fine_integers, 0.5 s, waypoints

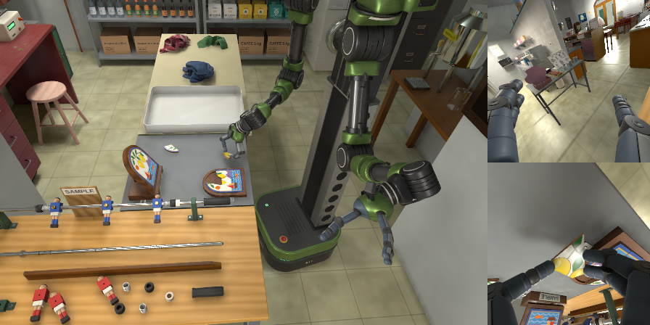R 444 -35 51, 36 19 -91, -45 89 0, 36, tips 0 -27 129, 12 26 131, -12 26 131. L 387 738 458, 79 58 -18, 47 -77 -42, 126, tips 0 75 145, 12 -74 147, -12 -74 147. Base. Camera 769 1011 1082, -26 -67 -70, -95 32 4
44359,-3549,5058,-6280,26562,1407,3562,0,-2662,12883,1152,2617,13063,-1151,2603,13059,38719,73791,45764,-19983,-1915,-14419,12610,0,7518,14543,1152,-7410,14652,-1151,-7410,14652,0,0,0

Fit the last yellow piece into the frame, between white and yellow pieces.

46636,-733,5461,3512,26163,4747,2067,0,-1964,12587,1151,2021,12864,-1152,2007,12858,38706,73792,45762,-19981,-1916,-14423,12610,0,7519,14542,1151,-7410,14652,-1152,-7410,14652,-6,-5,0
